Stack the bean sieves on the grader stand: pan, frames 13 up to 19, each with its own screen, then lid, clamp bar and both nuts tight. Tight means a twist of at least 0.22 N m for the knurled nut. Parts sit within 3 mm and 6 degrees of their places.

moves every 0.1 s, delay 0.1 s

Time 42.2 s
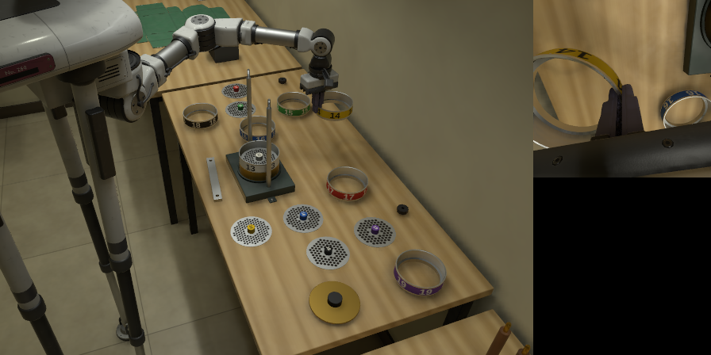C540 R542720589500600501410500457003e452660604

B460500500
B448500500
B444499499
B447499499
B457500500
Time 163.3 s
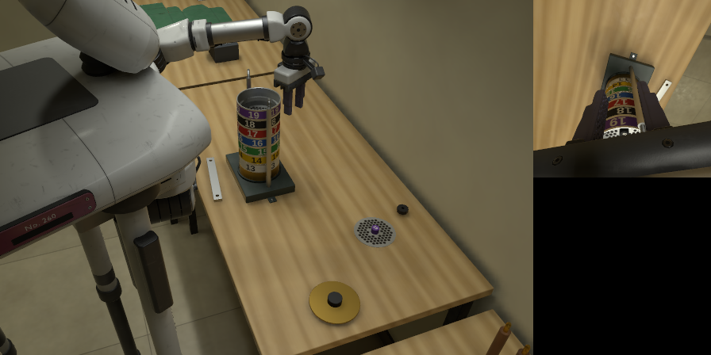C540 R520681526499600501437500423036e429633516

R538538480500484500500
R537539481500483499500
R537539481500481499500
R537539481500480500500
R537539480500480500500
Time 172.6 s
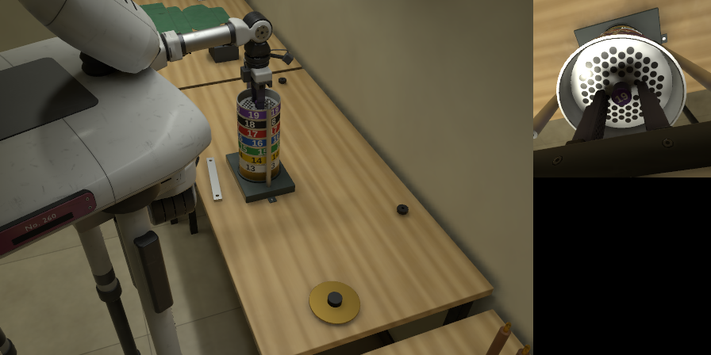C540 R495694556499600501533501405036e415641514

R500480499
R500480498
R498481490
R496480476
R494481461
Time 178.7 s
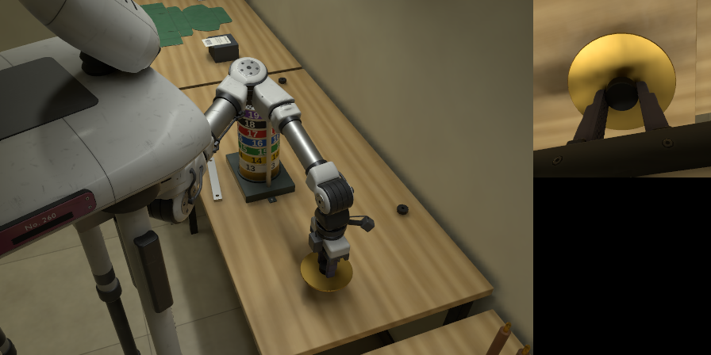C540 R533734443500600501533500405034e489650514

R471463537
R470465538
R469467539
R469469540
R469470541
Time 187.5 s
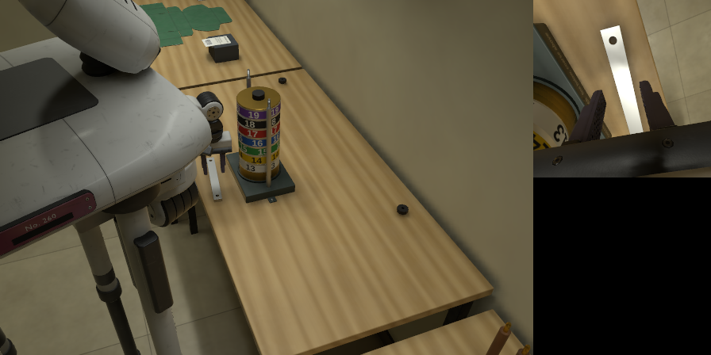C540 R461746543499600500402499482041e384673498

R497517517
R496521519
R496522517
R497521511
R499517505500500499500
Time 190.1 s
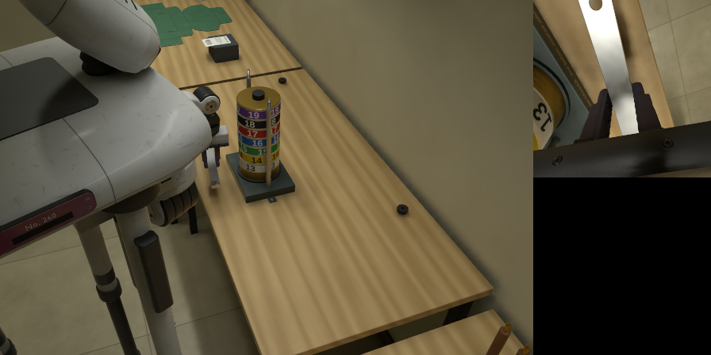C540 R458743551500600500402500482025e385673499

R497442490e495473493
R501442490e498474495
R505442491500499500500e502472498
R509441493500497500500e506470501
R511443493500496500500
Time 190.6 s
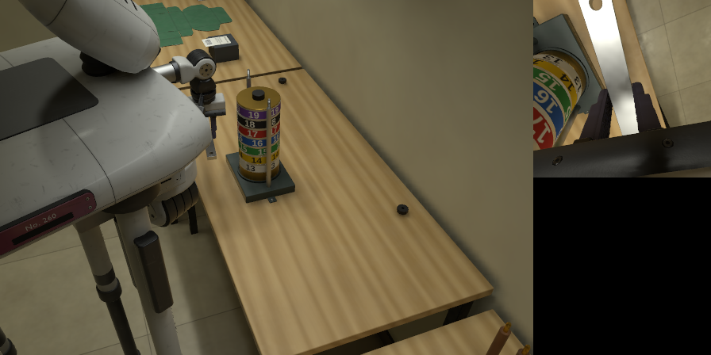C540 R458713546499600500402499480025e383658496

R514444494499494500500
R520446496499493500500
R527448498500493500500
R536454501500495500500
R542460503500497500500
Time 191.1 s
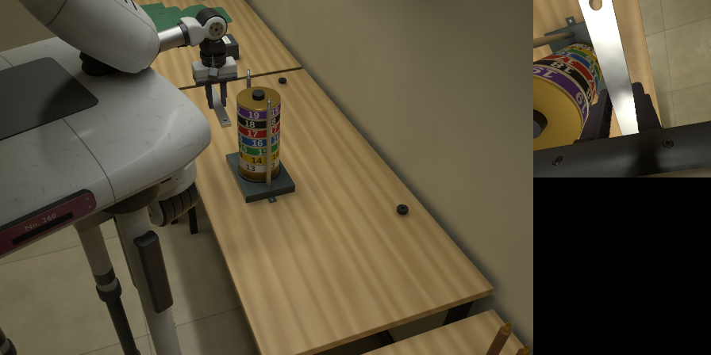C540 R469685544499600500405499470025e390643499

R546469505500498500500
R545476506
R536485505
R524492504
R511497503
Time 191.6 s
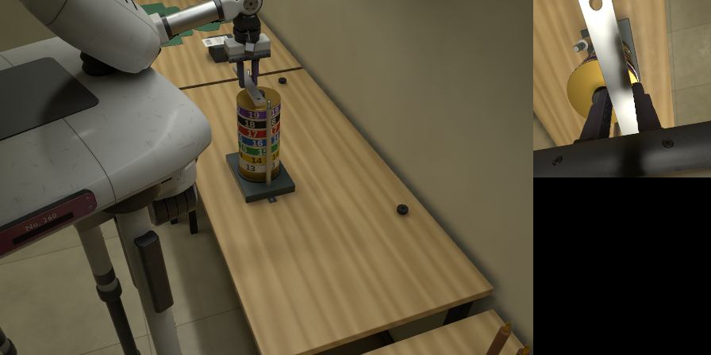C540 R490672546499600500406499467025e409633508

hold
R500499500
hold
R501500500
R502501505
R503503511
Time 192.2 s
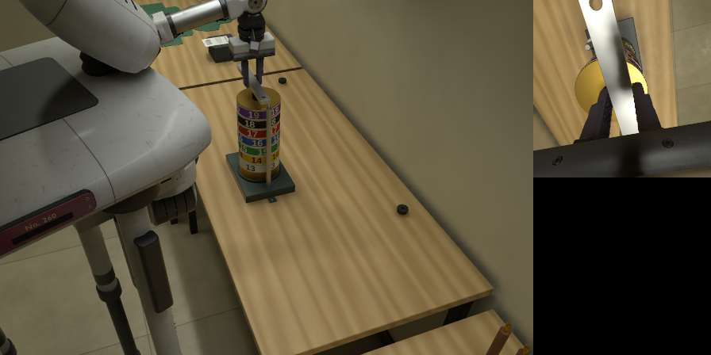C540 R492672547499600500406499467025e412633509

R505504517
R507504521
R507504520
R506504515
R503504507
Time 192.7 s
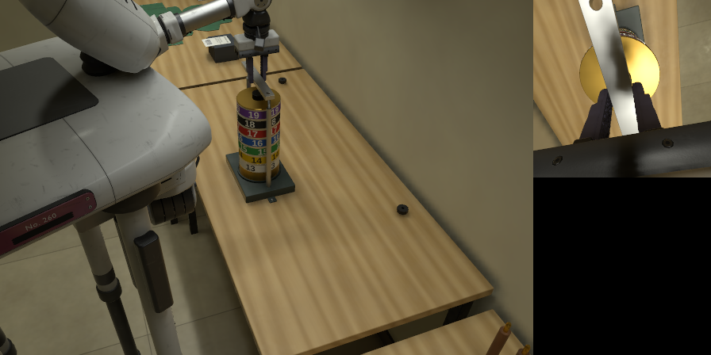C540 R495674556499600500406499467025e417635513

R501503502
R500503500
R500503500
R500503500
R499504500
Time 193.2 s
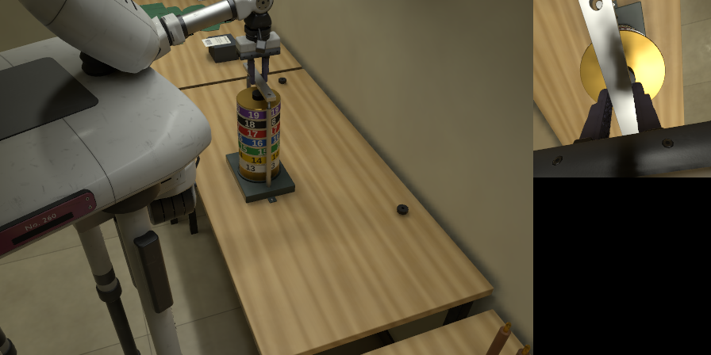C540 R495676557499600500406499467025e418636514

R499507500
R500509500
R500511500
R500512500
R500511500
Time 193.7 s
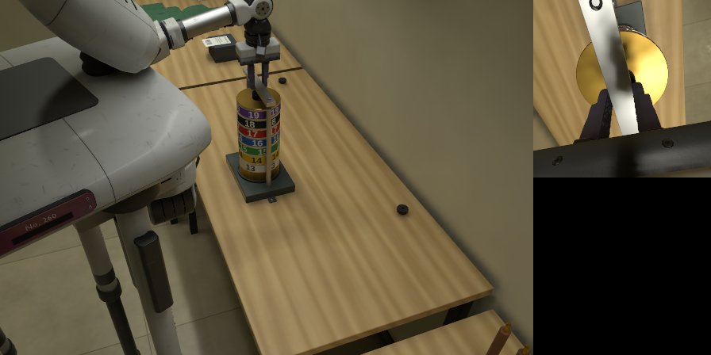C540 R495680557499600500406499467025e417638514

R500508500
R500504500
hold
hold
R500500500500500500517
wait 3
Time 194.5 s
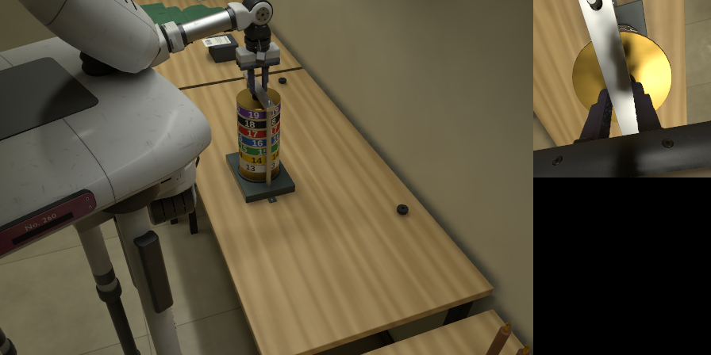C540 R495683557499600500406499467025e417639514

hold
hold
R500496499
R500489499
R504483498500498500500
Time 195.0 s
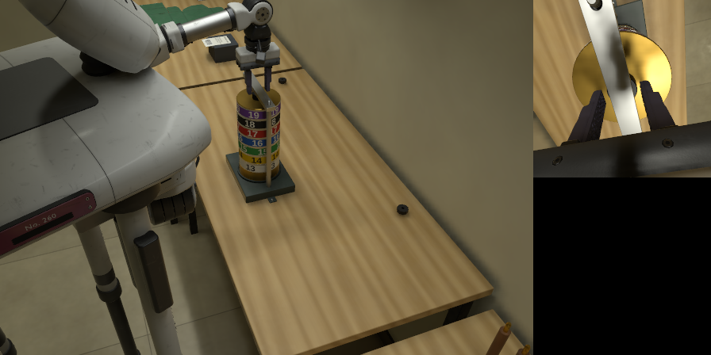C540 R495683557499600500406499467042e417639514

R511481495500495500500
R523481489500491500500
R537482481500487500500
R547488477500485501500
R552499476500486501500
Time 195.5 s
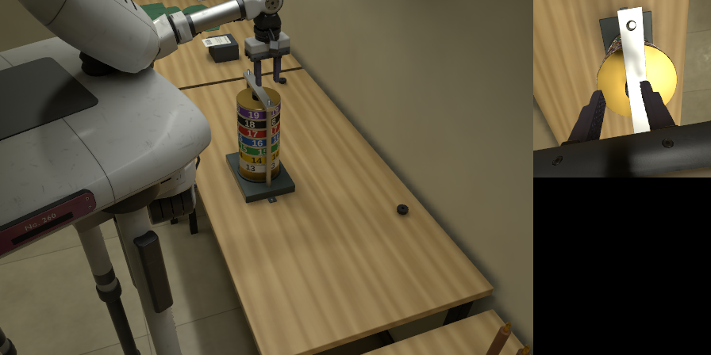C540 R504673552500600501410500456042e424633514

R552512477500489500506
R550522479500493499500e534501507
R547529481500495499500
R545533483500496500500
R544537484500496500500
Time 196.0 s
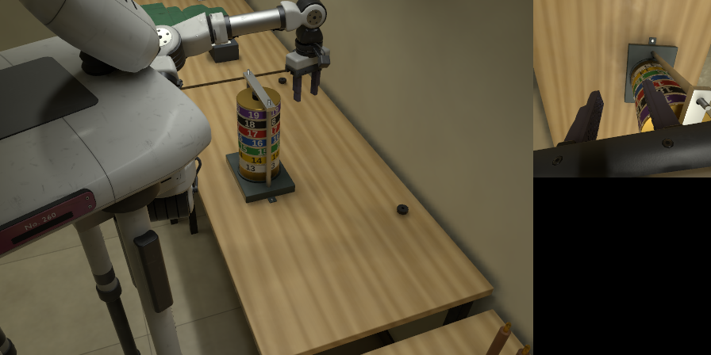C540 R529680541499600501419500441048e443632518

R543539486500496499500
R542539486500494499500
R542538486501492500500
R542538485501490500500
R542539486500490499500
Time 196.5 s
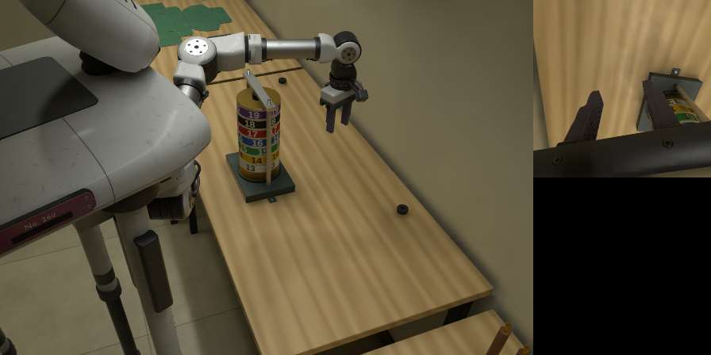C540 R551700533499600501426500433048e462641520

R542539486500490499500
R542538485500491500500
R543538485500491500500
R543538485500491499500
R542539486501491499500
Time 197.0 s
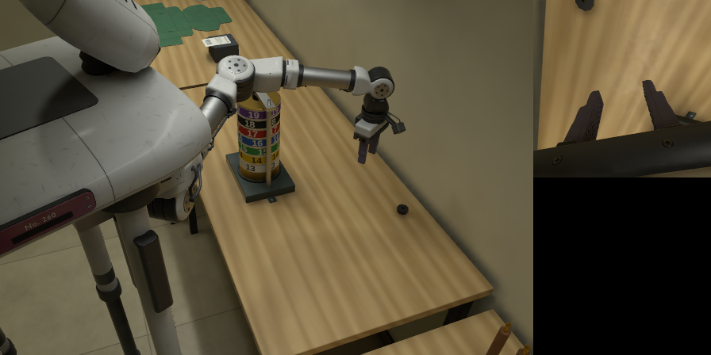C540 R573719525499600501438500421048e484652517

R542538486501491500500
R542537486500491500500
R540536486500491499500
R533530489501493499500
R524521492501495499500
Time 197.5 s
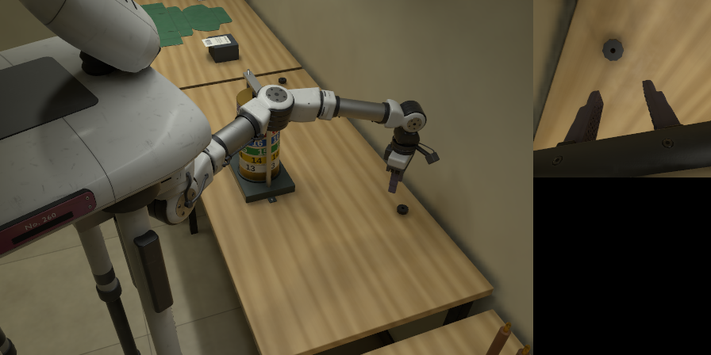C540 R595738517500600501452501413048e506665505

R514512496500497499500
hold
hold
hold
hold
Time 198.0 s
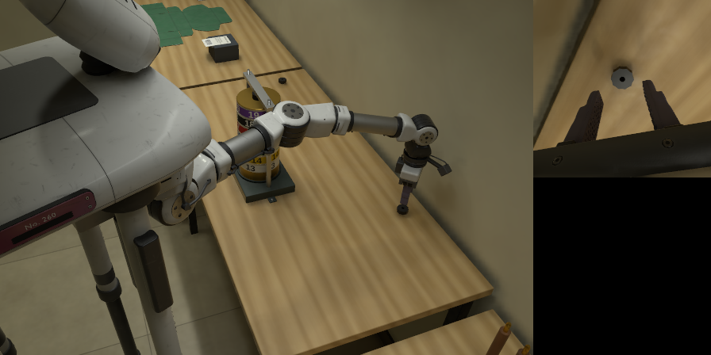C540 R602744514501600502456502410048e513670499

R500509501
R500518501
R500525500
R500525500
R500522499
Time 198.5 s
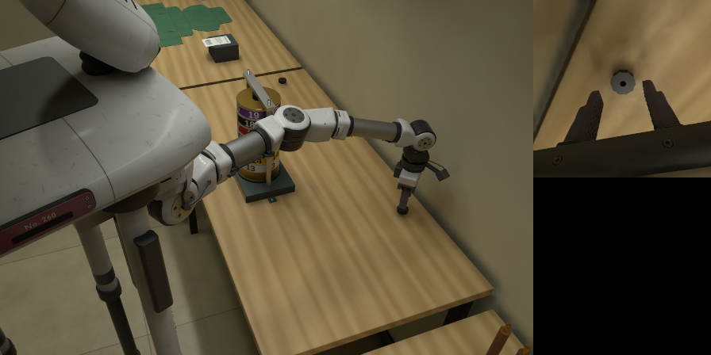C540 R602750515501600502456502410048e514674498

R500517500
R500511500
R500507500
R500503500
hold
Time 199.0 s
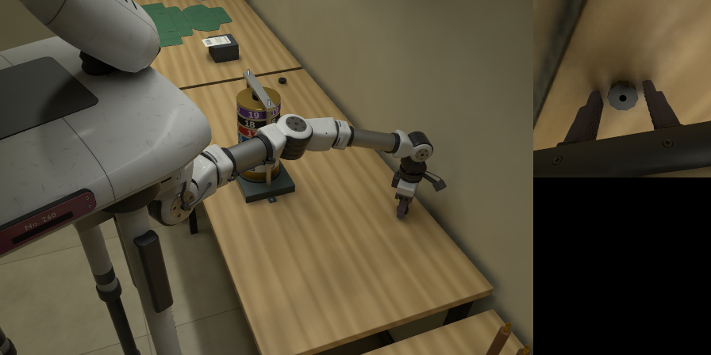C540 R602758515501600502456502410048e515678496

hold
R500500500501500500460
R500500500501500500460
R500500501500500500460
R500500501500500500460
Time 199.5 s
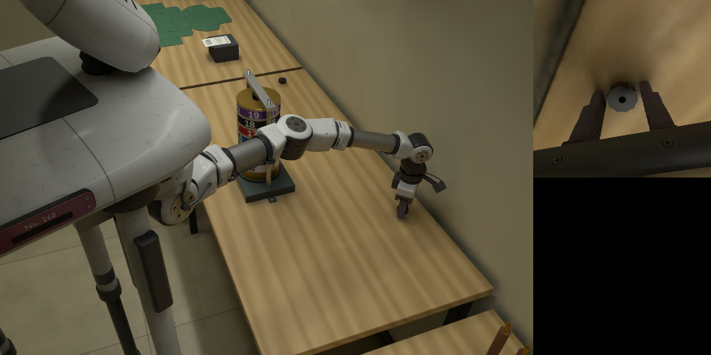C540 R602759514501600502456503410034e515678496

hold
hold
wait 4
R500495500500499500500
R498489500500498500500
R492481501500494500500
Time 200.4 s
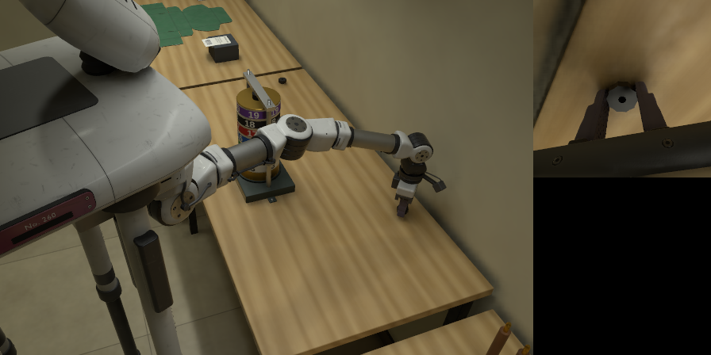C540 R602758515501600502456503410032e515678496

R485477502499488500500
R480473503499483500500
R478470503499481501500
R477469504500480501500
R476470504500480500500
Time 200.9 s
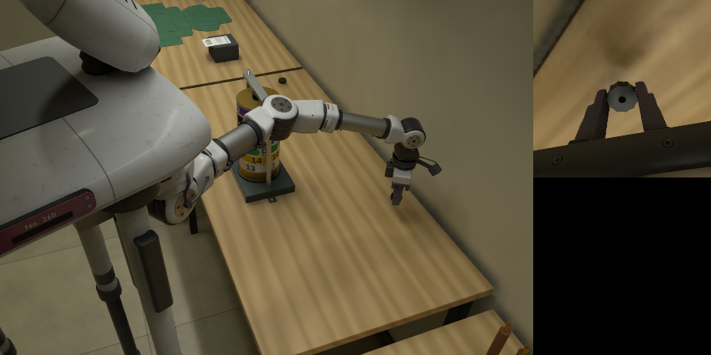C540 R594746516501600502477502403032e505669506

R476472504500480500500
R477472503500480500500
R478472503499479501500
R478472503499479501500
R478473504500480500500
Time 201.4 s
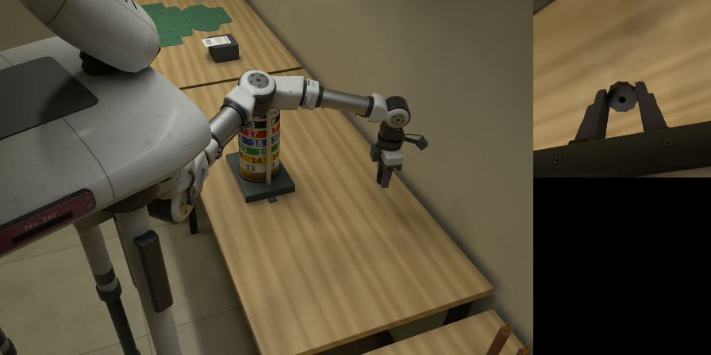C540 R582732518500600502514502401032e492657514

R478474503500480500500
R479475503500480500500
R480475503500480500500
R480476503500480500500
R480477503499480501500
